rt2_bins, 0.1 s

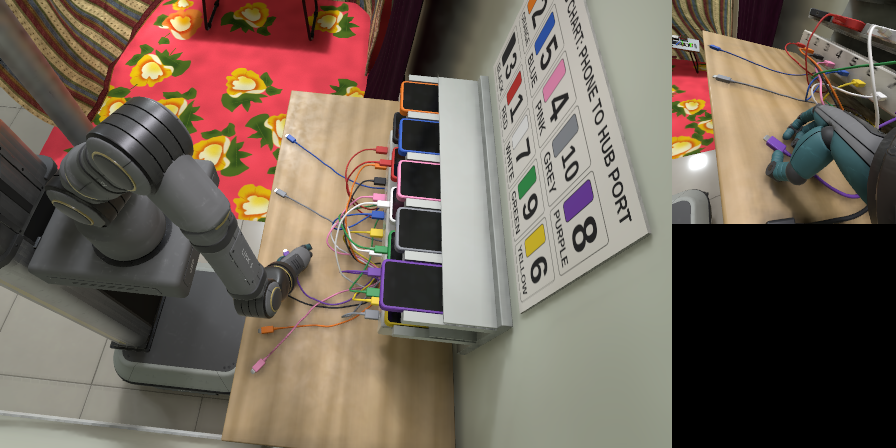R 361 15 0, -26 33 -91, 76 65 2, 11, tips 14 23 91, 14 56 92, 5 36 62. Base. Camera 459 -325 832, -1 46 -89, 99 10 4

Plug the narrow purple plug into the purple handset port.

0 128 128 131 128 128 128 220 128 128 128 128 128 128 128 128 128 128 128 128
